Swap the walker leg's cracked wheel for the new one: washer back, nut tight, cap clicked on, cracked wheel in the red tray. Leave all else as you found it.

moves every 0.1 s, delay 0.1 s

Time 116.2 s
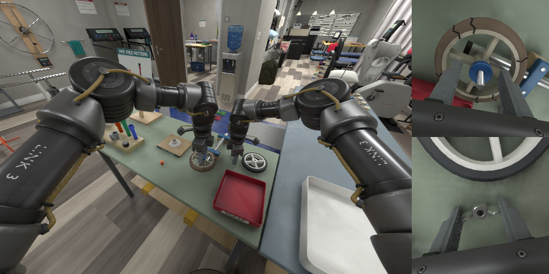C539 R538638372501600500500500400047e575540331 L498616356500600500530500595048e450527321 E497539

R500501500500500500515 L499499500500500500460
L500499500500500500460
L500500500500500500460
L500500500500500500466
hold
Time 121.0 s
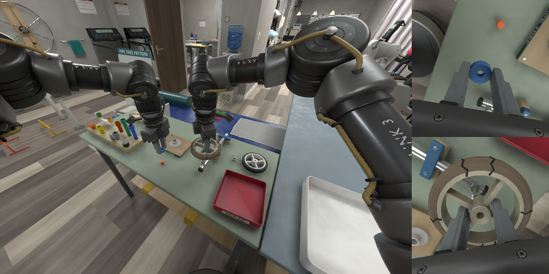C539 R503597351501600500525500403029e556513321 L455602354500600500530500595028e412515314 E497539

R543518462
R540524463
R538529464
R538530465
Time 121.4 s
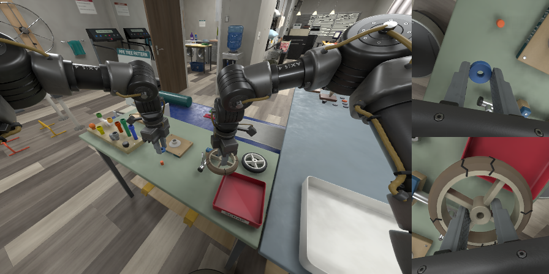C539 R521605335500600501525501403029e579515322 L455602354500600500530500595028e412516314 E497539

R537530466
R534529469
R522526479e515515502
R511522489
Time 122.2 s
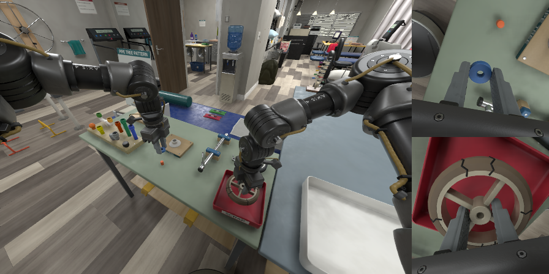C539 R536622321500600500525500403029e591524323 L455602354500600500530500595028e412515314 E497539

hold
hold
R500508500
R500517500
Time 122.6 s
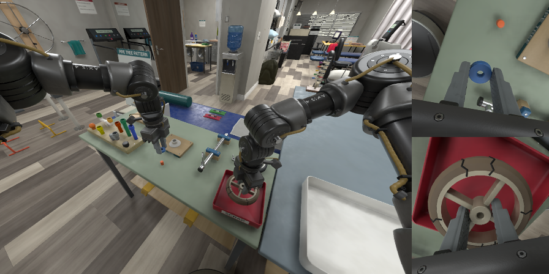C539 R536622321500600500525500403029e591525324 L455602354500600500530500595028e412515314 E497539

R500525499
R500525500
R500522500
R500516500
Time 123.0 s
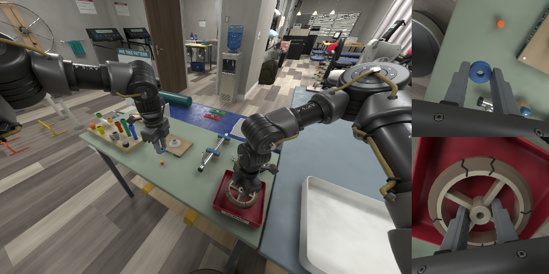C539 R536631321500600500525500403029e589533326 L455602354500600500530500595028e412515314 E497539

R500509499
hold
hold
R500501500500500500513
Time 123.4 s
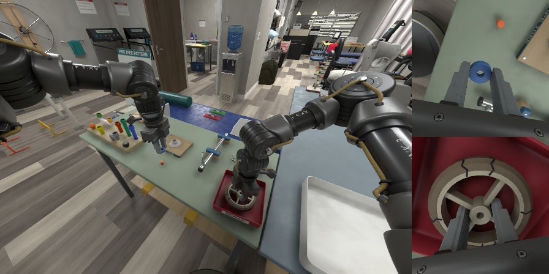C539 R536634321500600500525500403029e589535327 L455602354500600500530500595028e412515314 E497539

hold
hold
hold
R500497499
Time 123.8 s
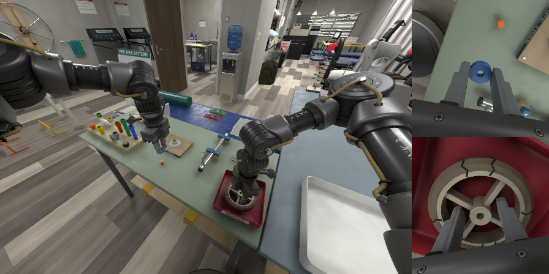C539 R536634321500600500525500403042e589535327 L455602354500600500530500595028e412516314 E497539

R500487499
R501475501500499500500e504478493
R505466510500496500500e509470488
R512466520500492500500
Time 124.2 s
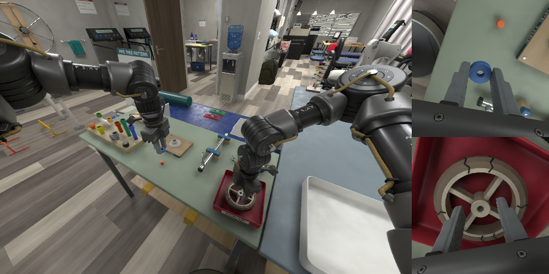C539 R537626322500600500527500404042e591528325 L455602354500600500530500595028e412515314 E497539

R520477534500488500500
R526490543500484500500
R530499548500482499500
R530501550500481499500
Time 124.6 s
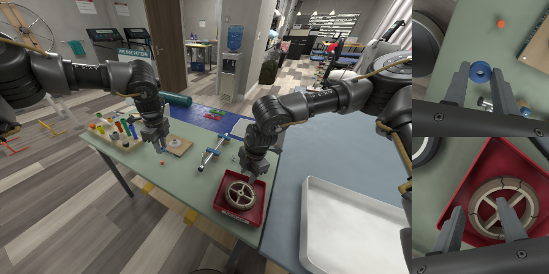C539 R546620338500600500545500411042e599525321 L455602354500600500530500595028e412515314 E497539

R529501548500481499500e507501498
R529500548500481500500e503500499
R528500546501482500500e500500500
R526502542501483500500
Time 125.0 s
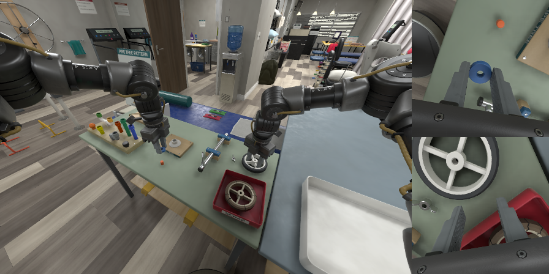C539 R556620354500600499564499423042e601525320 L455602354500600500530500595028e412515314 E497539

R518507530501488500500e497510505
R510512517501493499500e499516506
R504511506e501514504
R501505502
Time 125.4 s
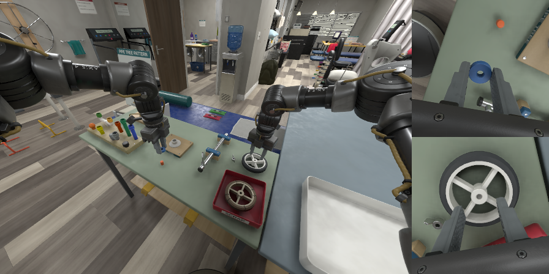C539 R562623364500600500574500433042e600529322 L455602354500600500530500595028e412515314 E497539

R500500500500500500500
hold
hold
R500508500
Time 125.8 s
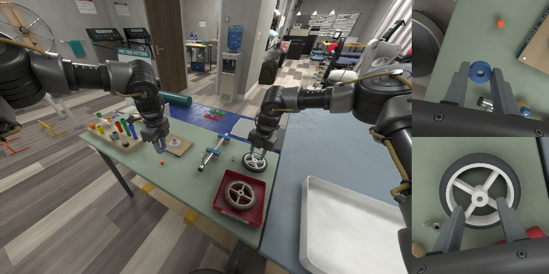C539 R563624365500600500574500433042e600530322 L455602354500600500530500595028e412515314 E497539

R500515500
R500521500
R500520500
R500519500500501500500
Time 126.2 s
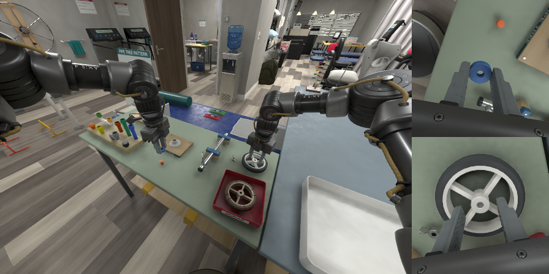C539 R562629365501600500574499433042e600533323 L455602354500600500530500595028e412515314 E497539

R500515499
R500509499
hold
hold
